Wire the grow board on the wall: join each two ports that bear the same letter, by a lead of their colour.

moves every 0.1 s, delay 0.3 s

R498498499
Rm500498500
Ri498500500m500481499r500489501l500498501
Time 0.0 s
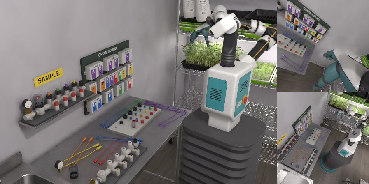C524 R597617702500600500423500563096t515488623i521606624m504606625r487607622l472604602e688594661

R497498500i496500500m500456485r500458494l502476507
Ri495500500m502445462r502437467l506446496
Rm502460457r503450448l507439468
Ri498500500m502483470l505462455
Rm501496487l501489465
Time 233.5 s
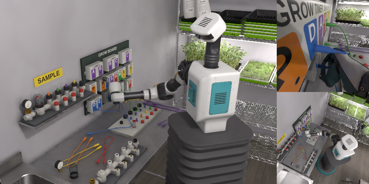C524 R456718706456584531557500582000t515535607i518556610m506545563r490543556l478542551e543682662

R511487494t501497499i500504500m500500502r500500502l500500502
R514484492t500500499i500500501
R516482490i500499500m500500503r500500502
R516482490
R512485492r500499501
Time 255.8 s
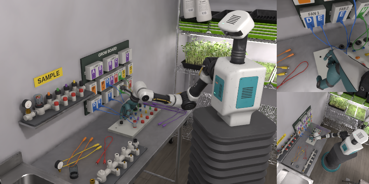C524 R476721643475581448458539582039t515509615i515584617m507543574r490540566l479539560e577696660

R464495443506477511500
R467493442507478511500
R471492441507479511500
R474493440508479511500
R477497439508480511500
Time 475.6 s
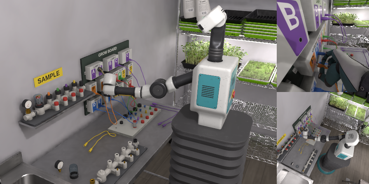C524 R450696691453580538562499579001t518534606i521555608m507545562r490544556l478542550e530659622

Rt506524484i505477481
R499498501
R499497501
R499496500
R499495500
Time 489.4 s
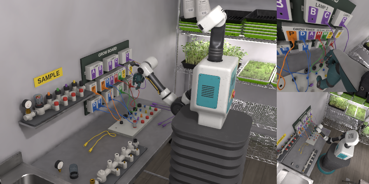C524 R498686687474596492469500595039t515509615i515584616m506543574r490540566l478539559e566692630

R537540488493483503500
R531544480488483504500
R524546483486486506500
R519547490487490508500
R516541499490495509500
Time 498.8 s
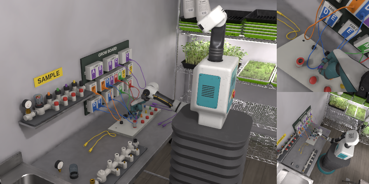C524 R498733675502599488408507538000t515536624i516558625m507545563r490542556l478542551e583699628

hold
hold
R501502499
R502505500
R502507500
R501506499
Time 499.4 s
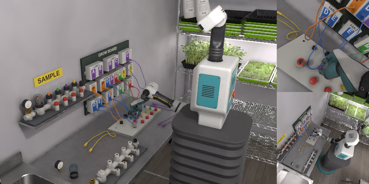C524 R498733675502599488408507538000t515536624i516558625m507545563r490542556l478542551e583699627

R501504499
hold
R500499499
hold
R500499498
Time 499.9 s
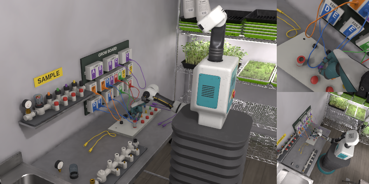C524 R499736675502599487408507538000t515536624i516558625m507545563r490542556l478542551e584699627

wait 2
R501499499
hold
R501499500
R500499500
hold
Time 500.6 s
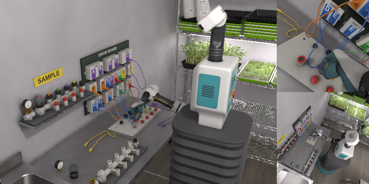C524 R499736675502599488408507538000t515536624i516558625m507545563r490542556l478542551e584699627

R499499499
hold
hold
R500499498
hold
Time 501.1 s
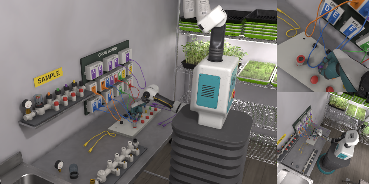C524 R499737675502599487408507538000t515537624i516559625m507545563r490542556l478542551e584699627

R501499498
hold
hold
R500498499
hold
hold
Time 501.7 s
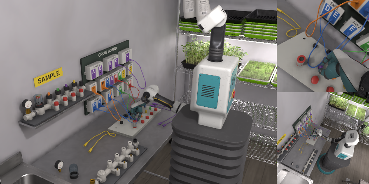C524 R499737675502599488408507538000t515537624i516559625m507545563r490542556l478542551e584699627

hold
hold
R501498500
hold
hold
hold
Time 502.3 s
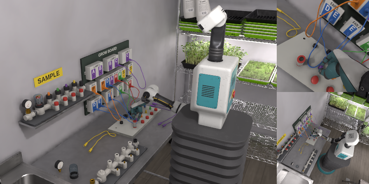C524 R499737675502599488408507538000t515537624i516559625m507545563r490542556l478542551e584699627

Rt501507498i501493498m500500501r500501500
Rt500501499i500498499m500500502r500499504l501499503
Rt500494500i499505500m500500506r500498508l501497505
Rt500492500i499506500m500499506r500499506l500498504
Rt500492500i499507500r500500503
Rt500496500i500503500m500500503r500500502l500500502
Rr500500502
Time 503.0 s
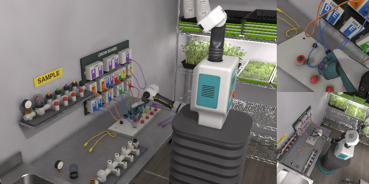C524 R499737675502599488408507538003t515535624i516560625m507545565r490541560l479540554e584699627

Rm500500502r500500502
Rm499500502r500500502l501500502
Rm499500502
R500495499m500500502
R500488499
R500479500m500500502
R500473500
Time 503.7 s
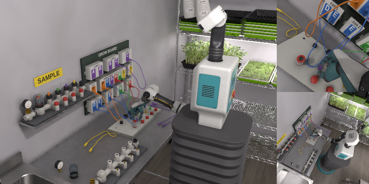C524 R499737675502599488408507538012t515528624i515566625m506544572r490541566l479539559e584699627

R499469500
R499468500
R500471500
R500476500
R500483500
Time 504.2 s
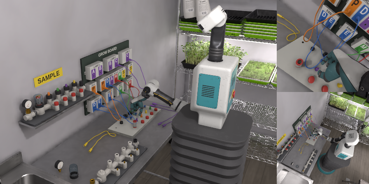C524 R499727676502599488408507538012t515528624i515566625m506544574r490541566l479539559e583699629

hold
hold
hold
hold
hold
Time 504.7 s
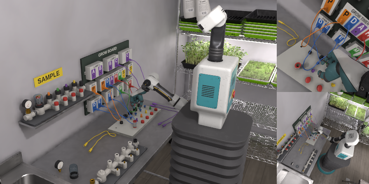C524 R499717676502599488408507538012t515528624i515566625m506544575r490541566l479539559e580697632

Rt500496501i499506501
Rt500484502i499519502
Rt500471501i499531500
Rt500467498i500532497
Rt501475497i501521496
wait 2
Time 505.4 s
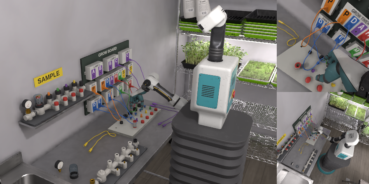C524 R499717676502599488408507538046t515506626i514591627m506544575r490541566l479539559e580697632

Rt500499500
R501498499t500505501i500494501
R504499501500501501500t500512502i500488501
R509501505499503502500t500514501i500490500
R518503511499506503500t500511500i500494498
R527504516498509505500i500493490
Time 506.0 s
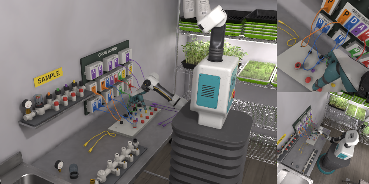C524 R499717676502599488408507538069t515488623i515601625m506544575r490541566l479539559e580697632

R538503517495511508500t500502497i500495492
R545501514492512510500t500504494i500497493
R547504507489512511500t499505493
R543510499487511510500t499504493
R538518496488510509500t500502501i500498500m500500499
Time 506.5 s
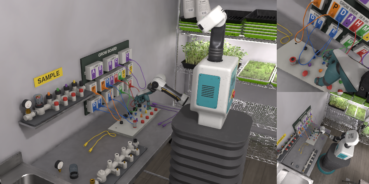C524 R509719683493598484413502549045t516504624i515584619m506544575r490541566l479539559e599697640

R533523498489509508500t500500498i500501500
R527523501492507506500
R523519503494506505500
R516513502496504503500m500500501
R510507501498503502500
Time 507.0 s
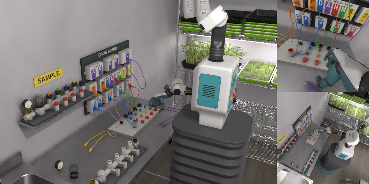C524 R531726684472591468424499565039t515509618i515583616m506544574r490541566l479539559e638681653

R504503500
hold
R499499499
hold
hold
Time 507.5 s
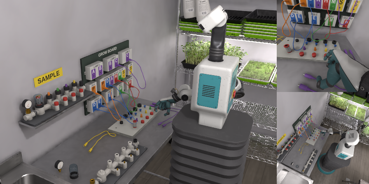C524 R538732685465587464428500570040t515509615i515585616m506544575r490541566l479539559e646674654

hold
hold
R498499499
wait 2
R499499500
hold
R498499497
R496500493502499502500
R492501485504499504500
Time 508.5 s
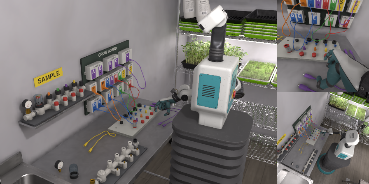C524 R538732685465587464428500570040t515509615i515585616m506544575r490541566l479539559e646675654

R489503478506499507500
R488509476507498507500
R490518481506498505500
R493521489503499503500
R497519495501500502500
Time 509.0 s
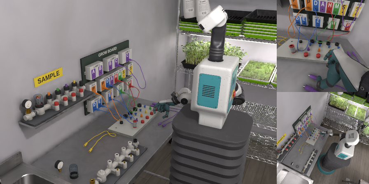C524 R535734679459586469428490568040t515509615i515585616m506544575r490541566l479539559e645681646

R501513498
R503505496
R506502494
R507501492
R506502492
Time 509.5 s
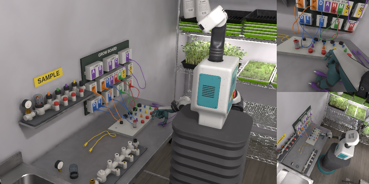C524 R533742675456585472427484567040t516510615i515585616m506544575r490541566l479539559e641690634

R506503492t498498500
R506503492
R507503492t497496501
R506502494t497495501
R503499496t497494501
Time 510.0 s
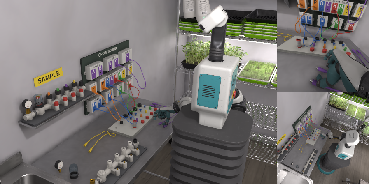C524 R536742672456585472427484567037t516512615i515585616m506544575r490541566l479539559e644689633

R500497499498500498500t499506492i501488491
R497495502495500495500t500510491
R495496505493500493500t501511492i501490493
R495502505493500492500t501507497i501493498
R495504503495500494500t501502499i501495500
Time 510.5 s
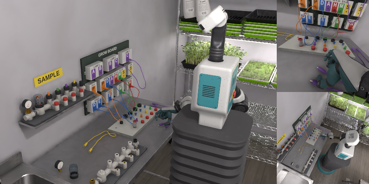C524 R538741670458586470427488567031t515515611i516577611m506544575r490541566l479539559e646687632

R497502501t501501500
hold
R500499499t501503500
Rt500501499i500498499m500500499
Rt500503500i499500500
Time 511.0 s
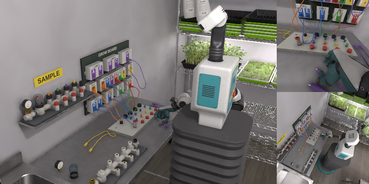C524 R536742672466586463426500568018t517523606i517568608m506544575r490541566l479539559e642688638

Rt500501500i500498500r500500499
R500499499500503500500t499500500i500499500r500499500
R501500498500507500500t500501500i500501500
R504503496500514500500i500501500m500500501
R507507494500521500500
R507510494501519500500
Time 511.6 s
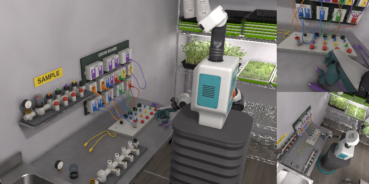C524 R537742672466586463427500569014t517526606i517566608m506544574r490541566l479539559e642688637

R503511496501510500500
R500510499500503499500
Rt498498501
hold
hold
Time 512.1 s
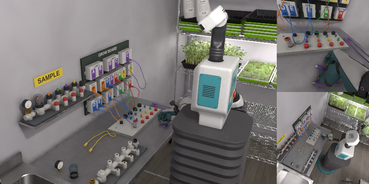C524 R539745670457586474447499585013t519528606i517567608m506544575r490540566l479539559e642693622

hold
R500501497500500500500
R501501496t499504501i500496501
hold
Ri501495500
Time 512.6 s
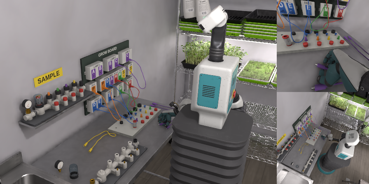C524 R539747670457587474448500585014t518527606i518567607m506544575r490540566l479539559e641693622

Rt500502500i501495500
Rt500502500i501495500
Rt499502500i500495500
R499501500t499503500i500495500
Rt499503500i500495500
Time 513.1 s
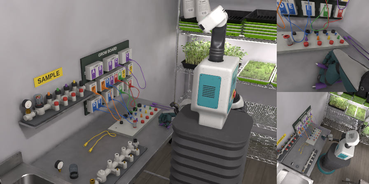C524 R540747669457586474448500586007t518531606i518562608m506544575r490540566l479539559e642693621

Rt499501499i500498499
Rt500507497i501494497m500500497r500501498l500500498
Rt501511495i502489494r500500497
Rt501512495i502489494m500500497r500500497l501500497
Ri502489494m500500497r500500497
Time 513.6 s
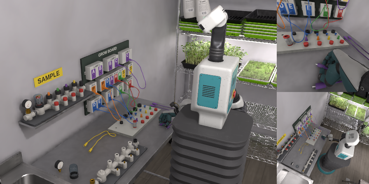C524 R540747669457586474448500586003t518533607i518557608m506544575r490540566l479539559e642693621

R499496499m500500497r500500497l501501498
R499492499t501512494m500500497r500500497l500500498
R499487500t501510495i502490495m500500497r500500497l500500498
R499484500t500506497i501494497m500500497l500500498
R499479500t500505498i501495497m500500497r500501497l500501498
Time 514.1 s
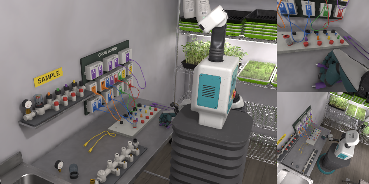C524 R540747669457587474448500586001t518534606i519556607m506544570r490540562l479539556e642693621

R498474499i501494497m500500497l500501498
R499472499m500500497
R499474499m500501498r500501499l500501499
R498480499
R498487499
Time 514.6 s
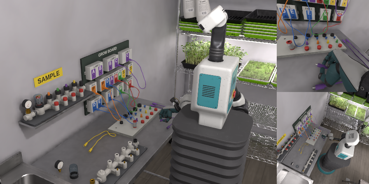C524 R540738669457587474448500585001t518534606i519557608m506544565r490541558l478540552e645690625

Rr499501499l500501499
R499497500
hold
hold
R496496501501501499500t501506497i502493496r500501500
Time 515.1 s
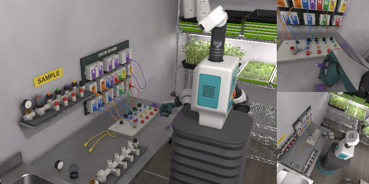C524 R540729669457587474448500585002t517534606i518557608m506545563r490542557l478542551e648687630

R494490503501502498500t501510495i502489494l501499501
R490480506502504496500t501511494i502488493
R488472509503506494500t501512494i502488493
R487462512504508493500t502513493i503487492
R488455514505511493500t502512494i502488493l500501500
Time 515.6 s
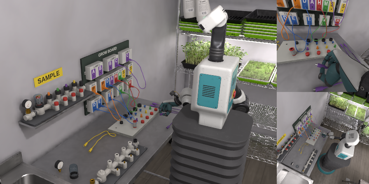C524 R539727670458587475449500586001t517534606i519556608m506545563r490543556l478542551e647687630

R487452519505514494500t502513493i502487492
R486453522505517496500t502515492i503485491
R483454523504518497500t503518490i504483489
R479455523503519499500t503520488i504481487
R475456519501519500500t503522486i504480485
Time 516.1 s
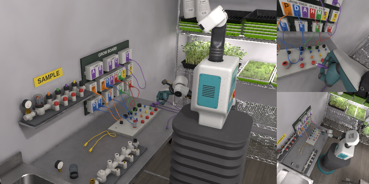C524 R534708678464593488464499593001t518534606i519556608m506545563r490543556l478542551e630695633

R473456513499518501500t503524484i505478483
R474459505498515501500
R478464499497511501500
R486475496497507501500t502520487i504481486m500500499r500501499l500500499
R493484496499504501500t502516491i503484490m500501498r500501498
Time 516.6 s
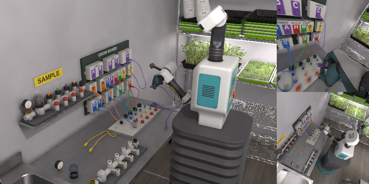C524 R523686689464593502497496600000t518535606i519556608m506545563r490543556l478542551e589699633

R497492498500502500500t501512494i502488493l500500499
Rt501511494
R500498498m500500501
hold
Rt503512494m500499501r500500501l501500501
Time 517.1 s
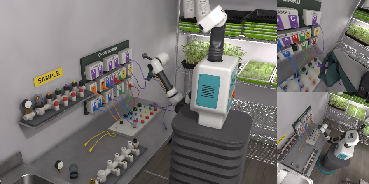C524 R516674688463593504509500600001t518535606i520556608m506546561r490544555l478542550e569693631

hold
hold
hold
R501498501500502501500
R503497504501506503500
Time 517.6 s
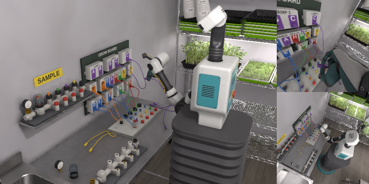C524 R516674688463593504509500600001t517534606i521556608m506545562r490544556l478542551e568693631

R506495508502511505500
R510493512503516508500
R513491516505520511500
R515489519507523513500
R517487519508524514500
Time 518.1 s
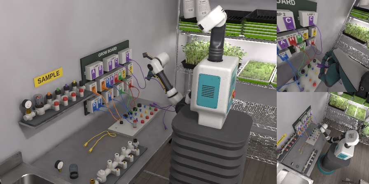C524 R517673691460591508517499598001t517534606i521556608m506545562r490544556l478542551e569693631

R518485519509524515500
R520482519510523515500
R521480519511521514500
R521478519511519513500
R521477519511517512500t504512493
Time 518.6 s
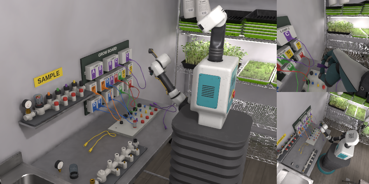C524 R525668702448577536555497584001t517534606i521556608m506545562r490544556l478542551e575695634

R521475518511515510500
R521475517511513508500
R520473516510511507500
R519471515510511506500
R517469513509510505500
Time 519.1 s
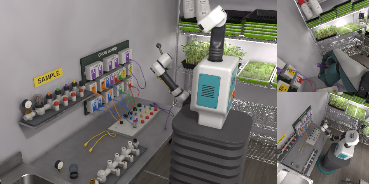C524 R536656714450555567580499560001t519534606i521556608m506545562r490544556l478542551e582693643

R516468511509508505500
R514466509509506505500
R512464507508505504500
R509461505507504503500
R506460503506503502500
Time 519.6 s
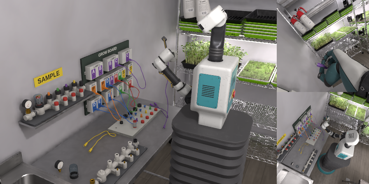C524 R546641723459537583589499545001t520534606i521556608m506545562r490544556l478542551e586687655

R504460501505501502500
R502460501504501502500
R502460500504501502500
R501461499504500502500
R501465497504500501500
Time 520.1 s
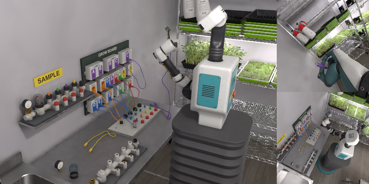C524 R550621727462525589592500539001t520534606i521556608m506545562r490544556l478542551e582679664

R501470497503500501500
R501478497502500501500t502513493i500487491
R501486498t502516492i500485490
R501493498t502512494i500488492
Ri502489493
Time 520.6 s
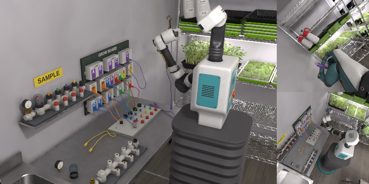C524 R551603727462519591592500539001t520534606i521556608m506545562r490544556l478542551e571669668

hold
hold
hold
hold
R501497497
